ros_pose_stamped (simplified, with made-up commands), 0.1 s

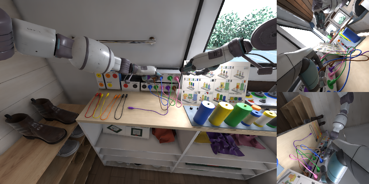R 708 -280 253, 64 -6 -77, 9 100 -1, 14, tips 24 34 133, 26 82 135, 8 55 93. L 846 -119 133, 34 -49 -80, 5 86 -50, 1, tips 24 -43 133, 27 -72 135, 9 -56 77. Base. Head 0 35. Camera 264 0 454, 81 0 -58, 0 -100 0
right_pose: {position: {x: 0.7082, y: -0.2795, z: 0.2530}, orientation: {x: 0.039, y: 0.939, z: -0.018, w: 0.342}}
right_gripper: {position: 0.0135}
right_thumb: {thumb_x: 0.0239, thumb_y: 0.0344, thumb_z: 0.1330}
right_index: {index_x: 0.0258, index_y: 0.0821, index_z: 0.1354}
right_middle: {middle_x: 0.0085, middle_y: 0.0546, middle_z: 0.0928}
left_pose: {position: {x: 0.8462, y: -0.1189, z: 0.1332}, orientation: {x: -0.019, y: 0.950, z: -0.261, w: 0.172}}
left_gripper: {position: 0.0008}
left_thumb: {thumb_x: 0.0241, thumb_y: -0.0432, thumb_z: 0.1330}
left_index: {index_x: 0.0270, index_y: -0.0725, index_z: 0.1345}
left_middle: {middle_x: 0.0088, middle_y: -0.0563, middle_z: 0.0773}
base: {forward: 0.0000, left: 0.0000, turn_left: 0.000}
head: {pan: -0.002, tilt: 0.619}

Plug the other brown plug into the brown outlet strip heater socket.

right_pose: {position: {x: 0.7079, y: -0.2794, z: 0.2532}, orientation: {x: 0.039, y: 0.939, z: -0.018, w: 0.342}}
right_gripper: {position: 0.0138}
right_thumb: {thumb_x: 0.0245, thumb_y: 0.0336, thumb_z: 0.1330}
right_index: {index_x: 0.0256, index_y: 0.0822, index_z: 0.1346}
right_middle: {middle_x: 0.0084, middle_y: 0.0546, middle_z: 0.0927}
left_pose: {position: {x: 0.8457, y: -0.1191, z: 0.1338}, orientation: {x: -0.020, y: 0.950, z: -0.260, w: 0.174}}
left_gripper: {position: 0.0000}
left_thumb: {thumb_x: 0.0256, thumb_y: -0.0499, thumb_z: 0.1304}
left_index: {index_x: 0.0283, index_y: -0.0646, index_z: 0.1305}
left_middle: {middle_x: 0.0088, middle_y: -0.0557, middle_z: 0.0776}
base: {forward: -0.0001, left: 0.0000, turn_left: 0.000}
